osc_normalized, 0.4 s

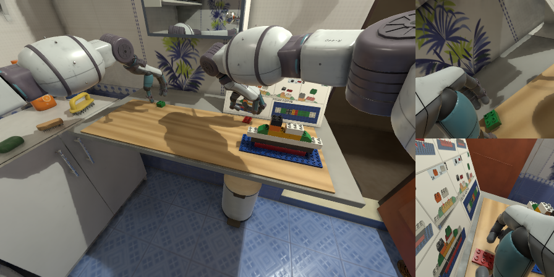R 906 -22 47, 23 -7 -97, -28 -96 1, 31, tips 24 22 136, 24 94 137, 9 55 93. L 942 399 70, 5 -1 -100, -97 24 -5, 58, tips 22 -18 153, 34 -97 155, 9 -97 155. Base. Head 11 38. Camera 264 17 386, 77 16 -61, 20 -98 0

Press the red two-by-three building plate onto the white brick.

[-0.038, -0.068, -0.182, -0.001, -0.002, 0.024, 0.61, 0.000, 0.019, 0.000, 0.012, -0.045, 0.001, 0.000, 0.000, 0.000, 0.000, 0.000, 0.000, 0.000, 0.000, 0.000, 0.03, 0.000, 0.000, 0.000, 0.000, 0.000, 0.000, 0.000, 0.000, 0.000, 0.000, 0.000, 0.000, 0.000, 0.000]
